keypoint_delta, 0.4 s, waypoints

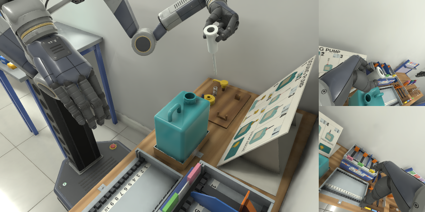R -162 296 358, 0 100 0, 74 0 -67, 96, tips 15 -12 123, 21 106 124, 4 106 125, -13 107 122, -28 104 102. L 139 303 642, -57 37 -73, -79 0 61, 13, tips 15 -27 124, 15 -64 125, 7 -44 63, -10 -42 56, -22 -42 51. Base. Camera 694, -3 66 75, 100 5 0

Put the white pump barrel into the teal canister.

R500500500499500500499500500t500500500 L442532464500413477481413493t501484495i503518495m500500500r500501501l500500500 B500500500
